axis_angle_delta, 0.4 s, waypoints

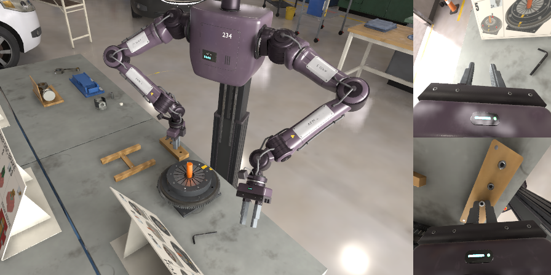R 191 -159 38, 0 0 -100, -99 -12 0, 13. L 532 334 159, 73 17 -67, -22 -86 -46, 34. Base. Camera 1138 446 951, -72 -34 -61, -46 89 5

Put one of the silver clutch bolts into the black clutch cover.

right position: 0.0 0.0 0.8; gripper: 0.0
left position: 0.0 0.0 0.0
base: 0.0 0.0 0.0
